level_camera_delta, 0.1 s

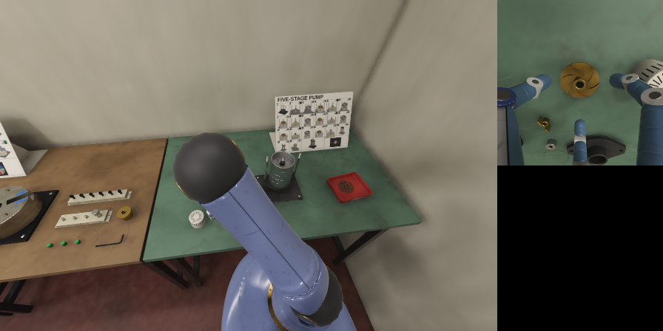R -96 698 377, 0 100 1, -93 0 37, 86, tips 0 -50 147, 45 26 147, -45 26 147. Base. Head -9 49. Camera 1617, 0 75 66, 100 0 0

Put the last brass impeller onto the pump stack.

R500510500500500500484t500503500i490494495m510494495
